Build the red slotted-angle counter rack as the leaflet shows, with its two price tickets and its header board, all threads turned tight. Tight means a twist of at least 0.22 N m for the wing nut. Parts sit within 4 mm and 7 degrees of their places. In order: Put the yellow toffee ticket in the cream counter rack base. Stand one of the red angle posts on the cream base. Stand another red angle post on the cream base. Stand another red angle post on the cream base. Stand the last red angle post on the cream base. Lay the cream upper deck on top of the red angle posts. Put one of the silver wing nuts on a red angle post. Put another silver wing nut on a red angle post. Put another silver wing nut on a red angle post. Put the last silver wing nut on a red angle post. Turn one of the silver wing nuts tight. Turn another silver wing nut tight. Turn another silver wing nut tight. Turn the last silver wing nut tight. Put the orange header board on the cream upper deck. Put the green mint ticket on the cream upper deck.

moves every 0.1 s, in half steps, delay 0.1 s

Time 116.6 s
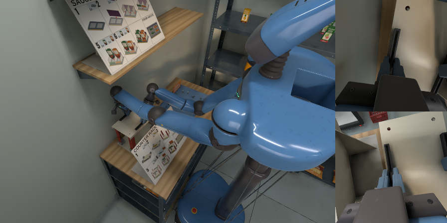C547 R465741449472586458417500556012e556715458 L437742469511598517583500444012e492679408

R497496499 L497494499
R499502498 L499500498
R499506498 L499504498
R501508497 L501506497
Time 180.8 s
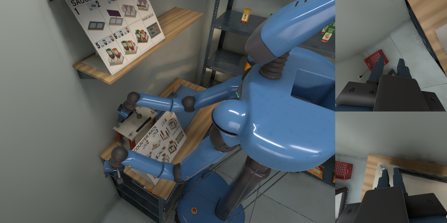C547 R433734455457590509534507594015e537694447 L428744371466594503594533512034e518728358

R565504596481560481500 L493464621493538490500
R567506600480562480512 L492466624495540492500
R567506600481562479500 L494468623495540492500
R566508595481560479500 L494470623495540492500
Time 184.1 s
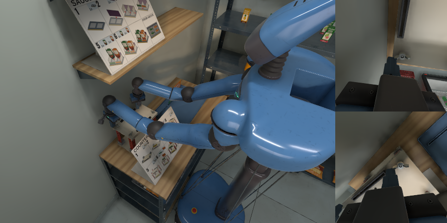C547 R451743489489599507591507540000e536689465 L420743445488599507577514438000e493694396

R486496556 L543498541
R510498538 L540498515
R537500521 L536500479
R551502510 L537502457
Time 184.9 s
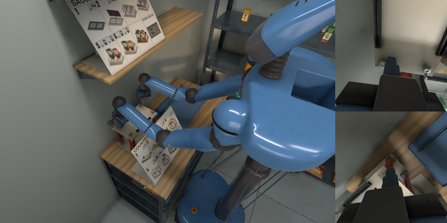C547 R461742493488599507591508540000e543699466 L429743439488599508577514437000e500705392

R512504452 L456502462
R489502464 L461500487
R464500478 L464498521
R451498486 L466498539
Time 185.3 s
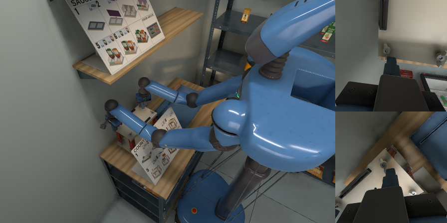C547 R458743484489599508591507540000e542700462 L419743437489599507577513437000e494699392

R451498494 L472498545
R464500518 L498498542
R480500544 L531500537
R485500555 L544502538
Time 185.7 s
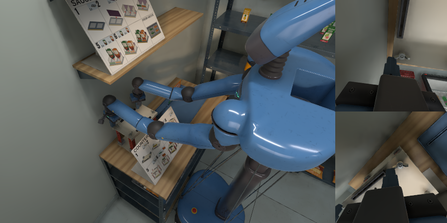C547 R451743489489599507591507540000e536689465 L420743446488599507577514438000e492694397

R487498554 L544500538
R510498538 L541500512
R537500524 L536500479
R553502511 L537502457
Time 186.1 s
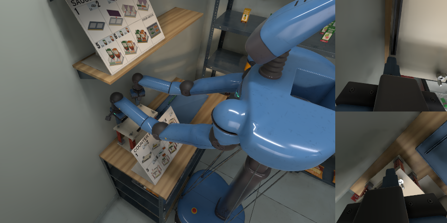C547 R454743498488599507591508540000e537688469 L428743447488599508577514437000e498700397

R554500503 L531502452
R538498478 L504502455
R519500456 L474500464
R506500465 L474498479
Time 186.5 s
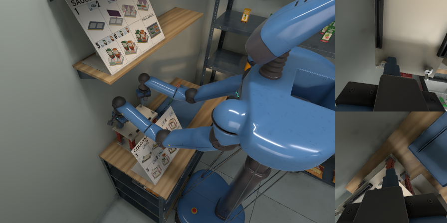C547 R461743493488599508591508540000e543699466 L428743439489599508577514437000e500705392

R499500484
hold
hold
R508500476 L481500479
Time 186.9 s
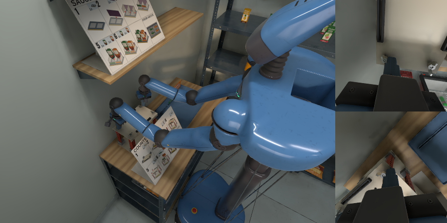C547 R461743492488599508591508540000e544700466 L427743438489599507577514437000e499705392

R512500456 L467500467
R493500459 L464500488
R465498475 L465498520
R450500485 L466498539
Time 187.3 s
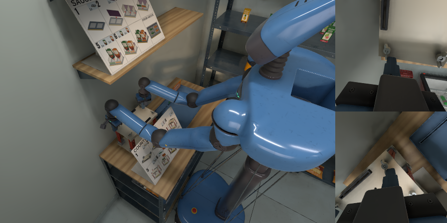C547 R459743485489599508592507540000e543700462 L420743437489599507577513437000e494699392

R447500491 L470498546
R459500514 L497500543
R478500543 L529502534
R485498555 L543500537
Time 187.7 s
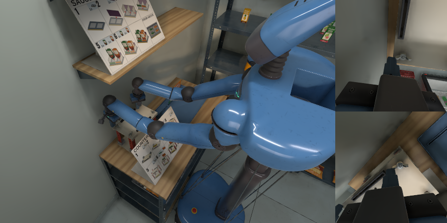C547 R451744488489599507591507540000e536688464 L419743445488599507577514438000e492694397

R487496554 L544500538
R510498538 L542500513
R537500524 L538500478
R551502512 L537502457
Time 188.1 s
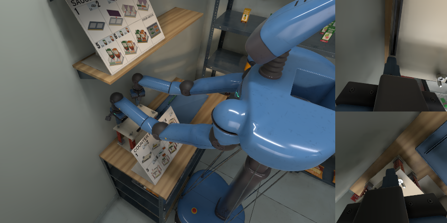C547 R453744497488599507591508540000e537688469 L428743448488599507577514437000e498700397

R550498501 L531502452
R536498474 L502500456
R520498454 L472498461
R516500447 L458500461
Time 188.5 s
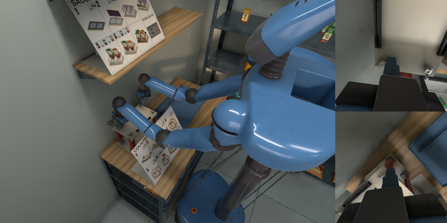C547 R461743493488599507591508540000e544700466 L429743439488599508577514437000e500705392

R513502451 L457502459
R489502464 L462500489
R463500479 L465498523
R450500485 L464498540
